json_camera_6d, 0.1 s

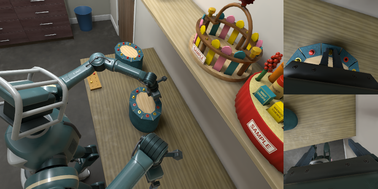R 17 267 641, -7 61 79, 33 76 -56, 110. L 95 23 1134, 24 50 83, 34 76 -55, 13. Base. Camera 1080, 7 -61 -79
{"right": {"position": [0.017, 0.267, 0.641], "rotation": [0.940, -0.220, 0.259, 0.332, 0.760, -0.559], "gripper": 0.110}, "left": {"position": [0.095, 0.023, 1.134], "rotation": [0.910, -0.415, -0.017, 0.337, 0.762, -0.553], "gripper": 0.013}, "base": [0.000, 0.000, 0.000]}

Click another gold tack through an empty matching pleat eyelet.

{"right": {"position": [0.016, 0.267, 0.641], "rotation": [0.940, -0.220, 0.259, 0.332, 0.760, -0.559], "gripper": 0.110}, "left": {"position": [0.095, 0.020, 1.129], "rotation": [0.908, -0.417, -0.020, 0.337, 0.761, -0.554], "gripper": 0.000}, "base": [0.000, 0.000, 0.000]}
